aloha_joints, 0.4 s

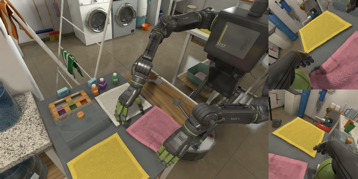R joints 91 12 -114 46 96 -33 40, 717 -65 944, 2 26 -97, 100 6 3, 96, tips 15 -12 123, 21 104 125, 4 106 125, -13 107 122, -28 105 102. L joints 61 15 -50 58 35 -66 33, 680 130 896, -4 -8 -100, -100 -1 4, 83, tips 15 2 124, 21 -96 125, 4 -96 126, -12 -97 122, -27 -97 106. Torso joints 448. Base. Camera 982 231 1495, -48 -53 -70, -78 62 6
[1.063, 0.264, -0.864, 1.005, 0.604, -1.159, 0.583, 0.87, 0.015, 0.002, 0.124, 0.021, -0.096, 0.125, 0.004, -0.096, 0.126, -0.012, -0.097, 0.122, -0.027, -0.097, 0.106, 1.591, 0.208, -1.998, 0.803, 1.682, -0.579, 0.704, 1.00, 0.015, -0.012, 0.123, 0.021, 0.104, 0.125, 0.004, 0.106, 0.125, -0.013, 0.107, 0.122, -0.028, 0.105, 0.102, 0.448, 0.000, 0.000, 0.000]

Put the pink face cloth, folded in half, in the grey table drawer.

[1.056, 0.285, -0.858, 1.071, 0.618, -1.238, 0.606, 0.87, 0.015, 0.002, 0.124, 0.021, -0.096, 0.125, 0.004, -0.096, 0.126, -0.012, -0.097, 0.122, -0.027, -0.098, 0.106, 1.675, 0.251, -2.089, 1.011, 1.544, -0.595, 0.871, 1.00, 0.015, -0.012, 0.123, 0.021, 0.106, 0.124, 0.004, 0.106, 0.126, -0.013, 0.107, 0.122, -0.028, 0.104, 0.102, 0.448, 0.000, 0.000, 0.000]
